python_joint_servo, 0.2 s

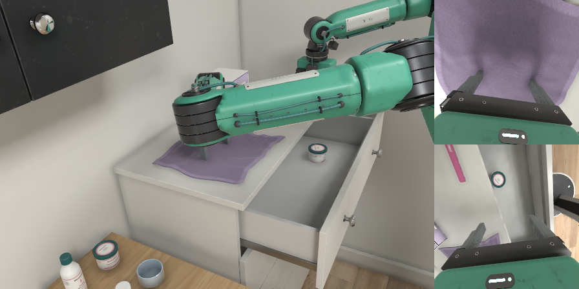R joints 99 -10 -102 74 -78 80 -48, 536 195 1072, 1 -1 -100, -78 -63 0, 100. L joints 57 79 -68 98 82 -81 58, 509 545 965, 0 0 -100, 64 -77 0, 104. Torso joints 723. Camera -498 757 1530, 86 -19 -47, -25 -96 -8
right.servo_j([1.730, -0.169, -1.774, 1.286, -1.361, 1.400, -0.831])
right.gripper.move(0.100)
left.servo_j([0.991, 1.378, -1.179, 1.710, 1.435, -1.407, 1.018])
left.gripper.move(0.104)
torso.move(0.723)

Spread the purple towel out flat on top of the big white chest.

right.servo_j([1.730, -0.170, -1.774, 1.282, -1.361, 1.401, -0.833])
left.servo_j([0.993, 1.379, -1.177, 1.714, 1.432, -1.412, 1.021])
